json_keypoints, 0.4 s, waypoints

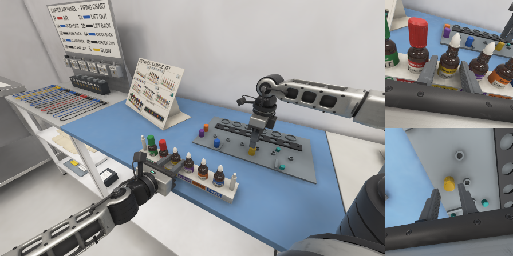R 356 -494 69, 0 1 -100, 34 -94 -1, 34. L 456 -216 46, 42 -89 -17, -91 -43 0, 42. Base. Camera 113 -50 424, 69 -47 -55, -57 -82 0
{"right": {"points": [355.6, -495.1, 189.0, 346.3, -469.0, 69.1, 364.8, -519.8, 68.9]}, "left": {"points": [406.0, -108.9, 66.8, 428.4, -229.0, 46.0, 484.1, -202.8, 46.1]}, "base": [0.0, 0.0, 0.000]}

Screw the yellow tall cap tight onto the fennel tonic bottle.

{"right": {"points": [354.6, -495.7, 154.3, 345.4, -469.7, 34.5, 364.1, -520.4, 34.2]}, "left": {"points": [406.4, -109.0, 66.4, 428.9, -229.0, 45.6, 484.6, -202.8, 45.7]}}
